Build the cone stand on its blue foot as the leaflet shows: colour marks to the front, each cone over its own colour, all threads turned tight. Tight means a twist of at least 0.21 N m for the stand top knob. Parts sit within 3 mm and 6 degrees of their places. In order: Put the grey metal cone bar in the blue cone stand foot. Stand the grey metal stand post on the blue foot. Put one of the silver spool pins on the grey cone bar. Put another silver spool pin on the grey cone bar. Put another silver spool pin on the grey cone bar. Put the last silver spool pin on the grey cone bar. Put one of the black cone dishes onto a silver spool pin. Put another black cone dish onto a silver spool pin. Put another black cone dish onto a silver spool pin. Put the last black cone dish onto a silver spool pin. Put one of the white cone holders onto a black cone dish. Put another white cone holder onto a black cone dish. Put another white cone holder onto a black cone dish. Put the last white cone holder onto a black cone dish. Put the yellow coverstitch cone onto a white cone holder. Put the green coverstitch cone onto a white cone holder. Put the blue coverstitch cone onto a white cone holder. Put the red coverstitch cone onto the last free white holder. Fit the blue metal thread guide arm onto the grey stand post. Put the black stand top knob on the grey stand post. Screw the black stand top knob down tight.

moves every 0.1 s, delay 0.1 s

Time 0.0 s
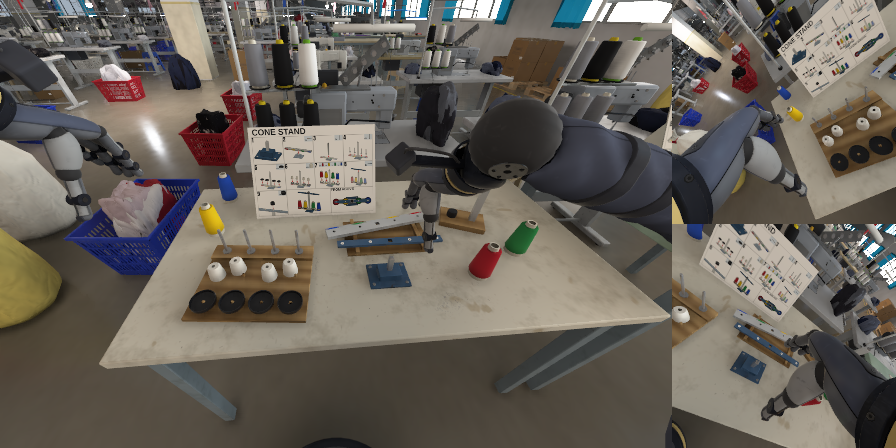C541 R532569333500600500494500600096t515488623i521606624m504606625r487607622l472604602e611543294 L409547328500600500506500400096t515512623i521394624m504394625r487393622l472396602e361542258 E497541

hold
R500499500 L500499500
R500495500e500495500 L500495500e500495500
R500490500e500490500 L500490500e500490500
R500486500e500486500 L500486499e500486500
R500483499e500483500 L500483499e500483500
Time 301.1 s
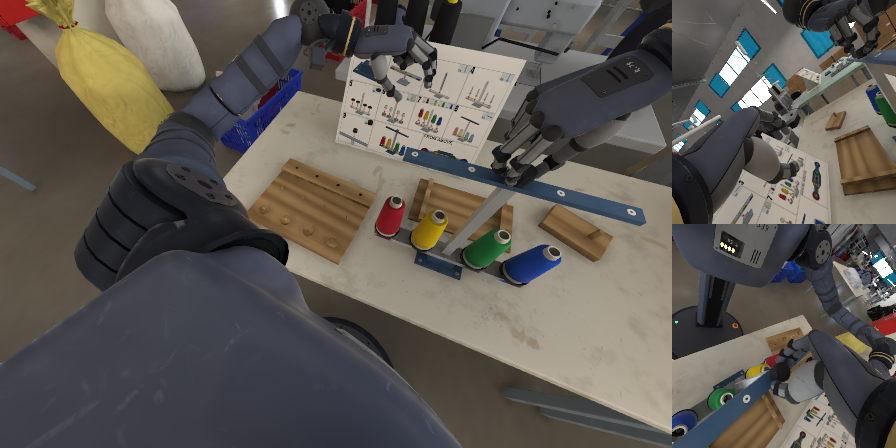C560 R559559308500600502401501488026t515525625i524566626m506567625r490540566l478539559e606543246 L533567370560579492422561513045t515483625i524423625m506424625r490460566l478461560e423577346 E544560

R500500499500521501500t500505499i500495499m500499499
R500500499500535501500t501512497i499493498m500498498r500500498l501501498e517499472
R501500499500547501500t502518496i499491498m500497498r500500497
R501500499500552501500m500495498l501501497
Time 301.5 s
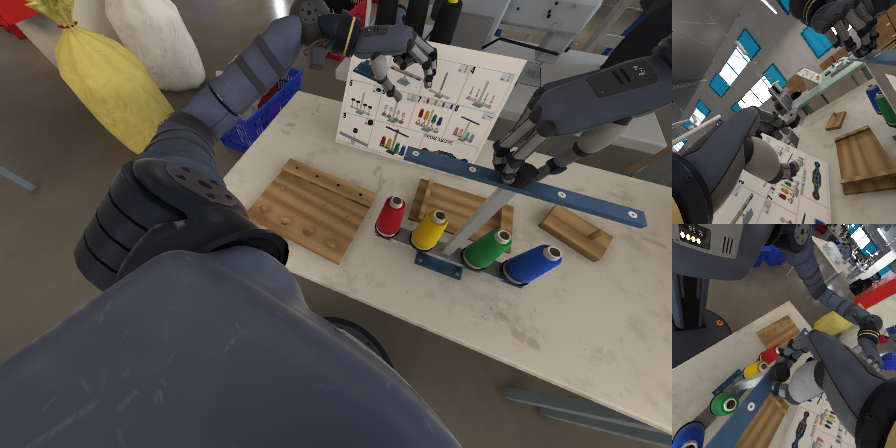C560 R559559308501600502402500519025t514525624i524565626m506565625r490540565l479539559e610543240 L533567370560579492422561513045t515483625i524423625m506424625r490460566l478461560e423577345 E544560

R500500499501553501500r500500497
R499500500501552501500t504514497i498490498m500494498r500500497l500500498e509479473
R499500500501551501500i498490497l500500498
R500500500501550501500r500500497l500500498
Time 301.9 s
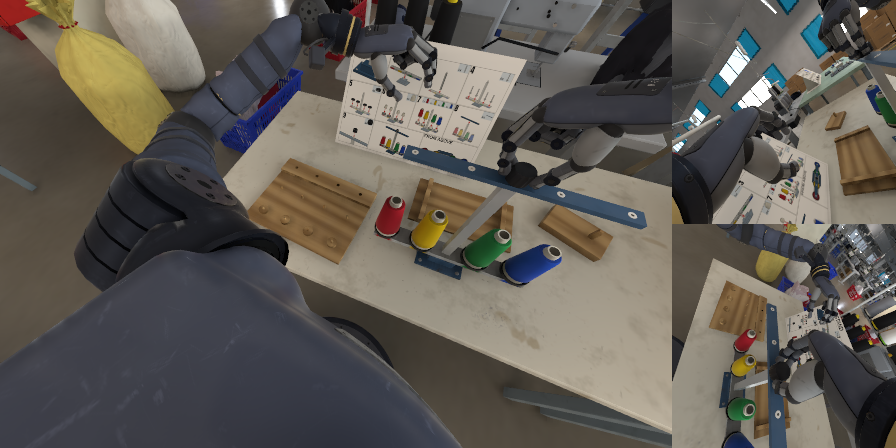C560 R559559308501600502453499588024t513527624i524566626m506565625r490540561l479540556e616535225 L533567370560579492422561513045t515483625i524423625m506424625r490460566l478461560e423577346 E544560

R499500500500550501500
R499500500500550501500t505515496r500501497l500501498
R500500500500552501500e481469525
R500500500500552500500
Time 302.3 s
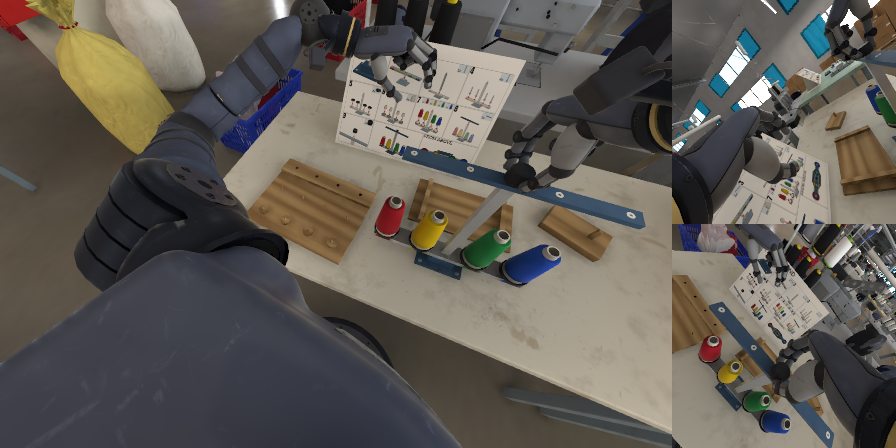C560 R559559307500600502517499599024t514527624i524565626m506565625r490540559l479540554e614526228 L533567370560579492422561513045t515483625i524423625m506424625r490460566l478461560e423577346 E544560

R499500500500544499500r499501498l500501498
R499500501500532499500
R500499500500517500500
Rr500502499
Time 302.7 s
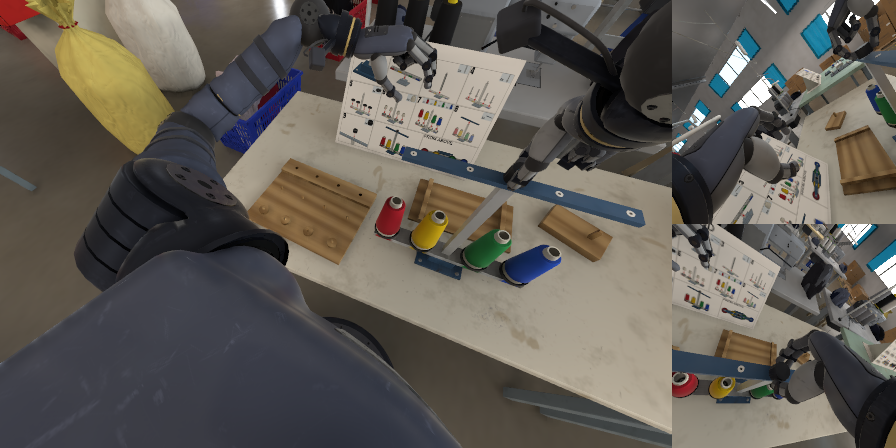C560 R559560307500600503573498569024t515527624i524566626m506565625r490541556l478541551e605517239 L533567370560579492422561513045t515483625i524423625m506424625r490460566l478461560e424577345 E544560

hold
R500500500
R500500500500501499500t504514496
R500500500500500499500t502507499i499495499m500498499
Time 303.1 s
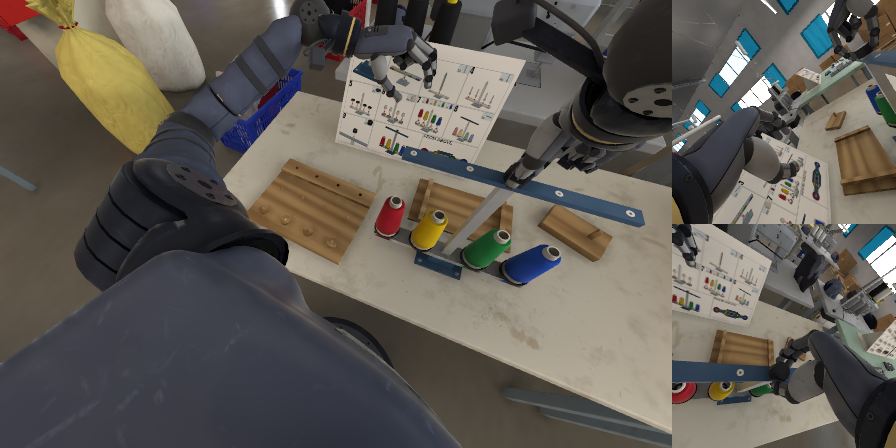C560 R559560307500600502576499565024t515527624i524566626m506565625r490543556l478542551e604516240 L533567370560579492422561513045t515483625i524423625m506424625r490460566l478461560e423577346 E544560

R500500500500498500500t500499500i500501500m500501500
R500500500500497500500t500498500i500502500m500502500
R500500500500496500500t500497500i500503500m500503500
R500500500500489500500t500497500i500504500m500504500e505500491
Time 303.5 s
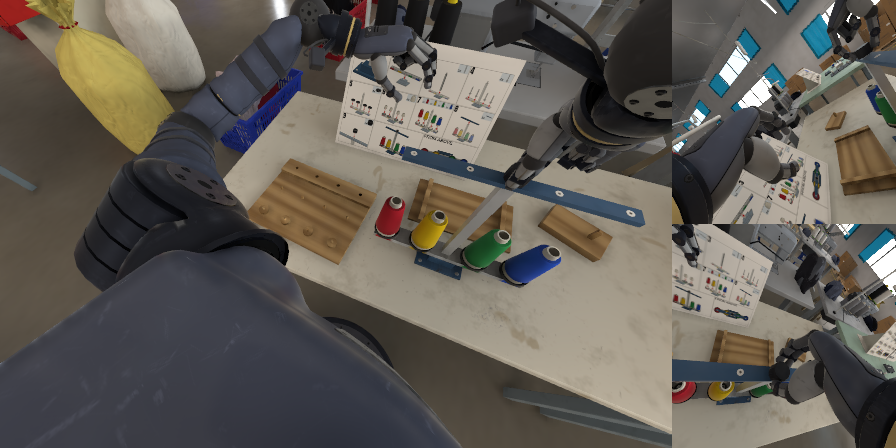C560 R559559308500600502574498567027t515525625i524567626m506566625r490543556l478542551e604517240 L533567370560579492422561513045t515483625i524423625m506424625r490460566l478461560e423577346 E544560

R500500500500479500500t500493500i500509500m500508500r500499502l500499502
R500500499499466499500t500495500i500507499r500497506l500499503
R500500499499454499500r500498504l501497504
R501500499500449500500i500501500r500499506l501499505
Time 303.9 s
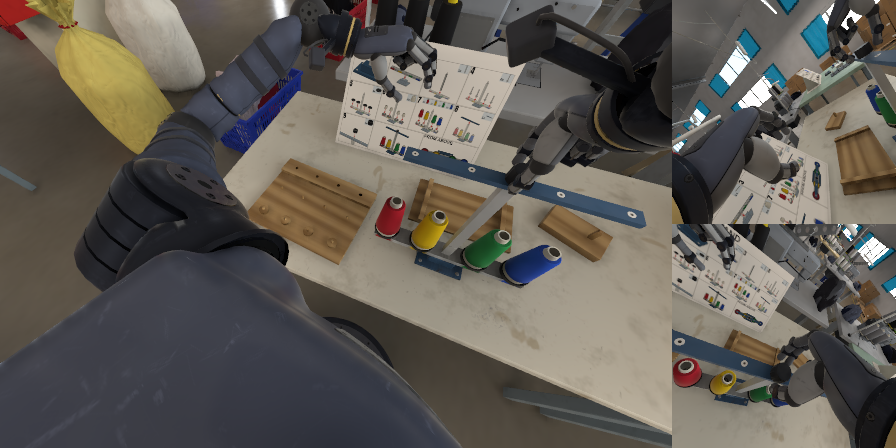C560 R559560308501600501550499587040t515519624i524575626m506573625r490542558l478541552e609520234 L533567370560579492422561513045t515483625i524423625m506424625r490460566l478461560e424577345 E544560

R501500499501449500500m500501500r500500504
R501499500501450500500r500500504l500500503
R500499501500450500500i500499500
R500500501500450500500r500500502l500500502
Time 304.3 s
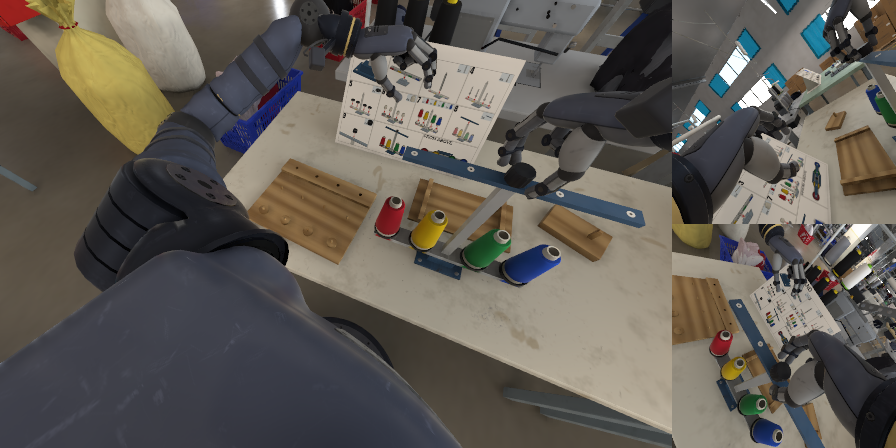C560 R559559307501600502475499597042t515518624i524576626m506575625r490541564l479539557e616532224 L533567370560579492422561513045t515483625i524423625m506424625r490460566l478461560e423577346 E544560

R500501501500448499500
R500500500500446499500
R500500500500446499500
R500500500500449499500
